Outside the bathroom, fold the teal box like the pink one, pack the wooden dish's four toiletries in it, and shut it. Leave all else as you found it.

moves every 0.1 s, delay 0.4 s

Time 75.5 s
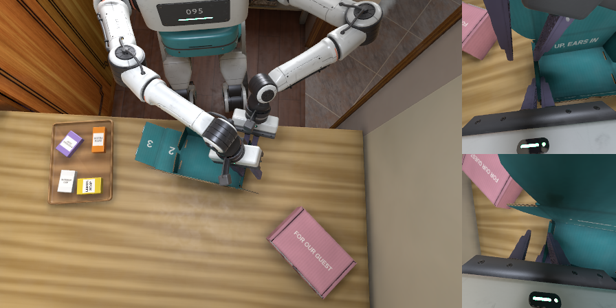C577 R512723286532593482409535522043e433671345 L509737299488583446403501523009e581669372

L500500500502500500505
L500498501
hold
hold
hold
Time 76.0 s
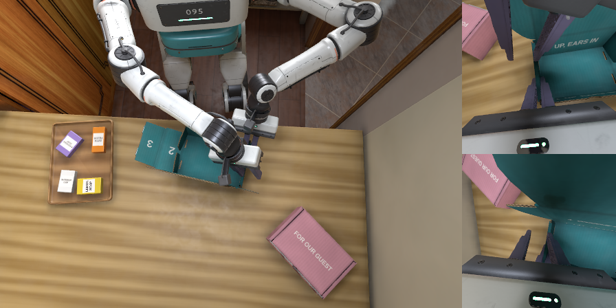C577 R512723286532593482409535522043e433671345 L509737299488583446403501523012e581669373

hold
hold
hold
hold
L502503495
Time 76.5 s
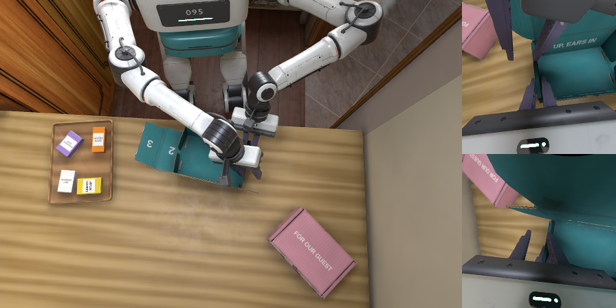C577 R512723286532593482409535522043e434671345 L509736300488583446403501523014e581668373

L502504494
hold
hold
R502519500502499501515 L501503497501500500486
R502507501
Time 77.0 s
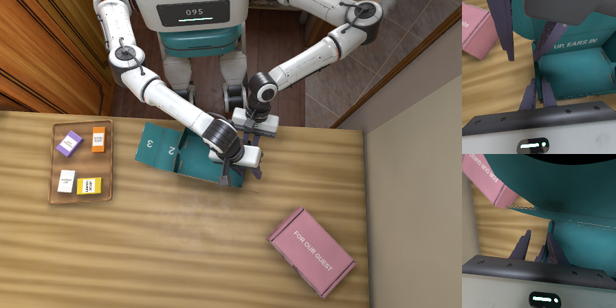C577 R512723286532593482409535522043e434671345 L509736299488584446403501523014e581668373

R502493502
R500482503499500500500 L501500500
R488481507498499500500 L500500502500498500500
R472487514498498501500 L498500504499496500500
R462492519497497502500 L496500504499495500500
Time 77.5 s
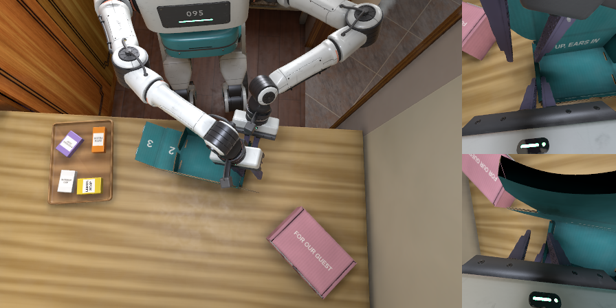C577 R512723286531594485408534522046e435671345 L509737298488584447403500523009e581669373

R459492523497496503500 L497501505500495500500
R456492523497496503500e447483504 L497501505500495500500e494494497
R452493519497495503500e449486507 L497501505500495500500
R450494516498495503500e451491509 L497501506500495500500
R449496512498496504500 L497501506500495500500
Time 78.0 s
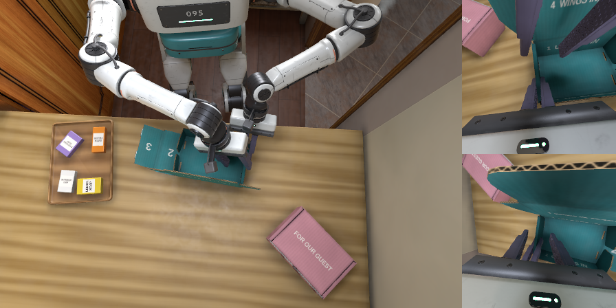C577 R498715295529594481407532516058e413662344 L508737300491584446401500516009e580667372

R448497509498496504500 L497500506500495500500
R448497508498495504500 L497500505500494500500
R449496508497495504500 L497500505500494500500
R449496509497496504500 L497501505500495500500
R459498507498497503500 L497501505500496500500
